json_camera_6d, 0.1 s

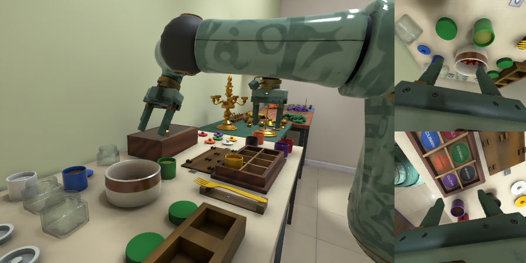R 245 -29 721, -3 97 23, -74 -17 65, 72. L -130 -7 578, -31 93 -20, 82 15 -56, 72. Base. Camera 265, 3 -97 -22
{"right": {"position": [0.245, -0.029, 0.721], "rotation": [-0.672, 0.148, -0.725, -0.740, -0.174, 0.650], "gripper": 0.072}, "left": {"position": [-0.130, -0.007, 0.578], "rotation": [0.484, 0.341, 0.806, 0.817, 0.153, -0.556], "gripper": 0.072}, "base": [0.000, 0.000, 0.000]}

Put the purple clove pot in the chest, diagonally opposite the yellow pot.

{"right": {"position": [0.247, -0.028, 0.722], "rotation": [-0.672, 0.149, -0.725, -0.740, -0.174, 0.650], "gripper": 0.072}, "left": {"position": [-0.132, -0.006, 0.577], "rotation": [0.491, 0.342, 0.801, 0.812, 0.154, -0.563], "gripper": 0.072}, "base": [0.000, 0.000, 0.000]}
